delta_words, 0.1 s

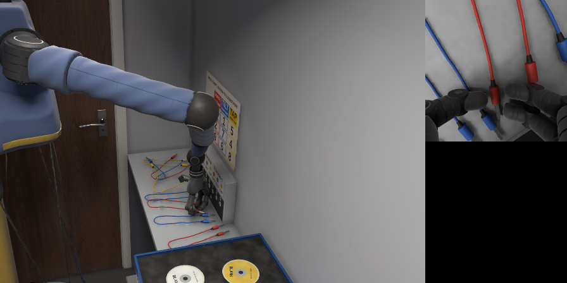R -4 1132 1561, 6 100 -4, 47 1 88, 20, tips 0 -22 159, 15 20 160, -15 20 161. Base. Camera 1144, 3 45 89, 100 -6 0

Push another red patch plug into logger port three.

R down 7 tipaway 0t500500500i500500499m500500500 B500500500
